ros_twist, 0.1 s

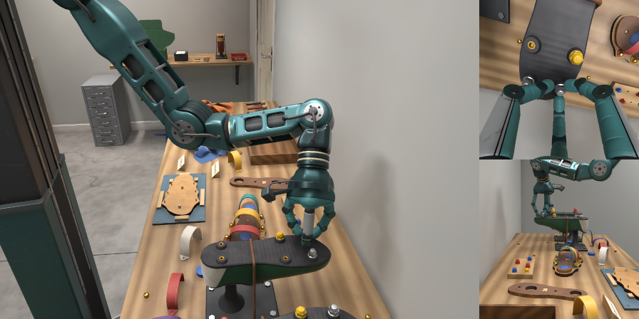R 459 -274 180, 0 0 -100, 43 90 0, 19, tips 0 -17 152, 15 9 152, -17 10 153. Camera 193 -776 654, 21 86 -47, 97 -25 -2

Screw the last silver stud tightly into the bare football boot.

twist: {linear: {x: 0.006, y: 0.011, z: -0.004}, angular: {x: -0.01, y: 0.05, z: 2.02}}
gripper: {position: 0.019}
thumb: {thumb_x: 0.000, thumb_y: 0.000, thumb_z: 0.000}
index: {index_x: 0.000, index_y: 0.000, index_z: 0.000}
middle: {middle_x: -0.019, middle_y: 0.008, middle_z: 0.004}
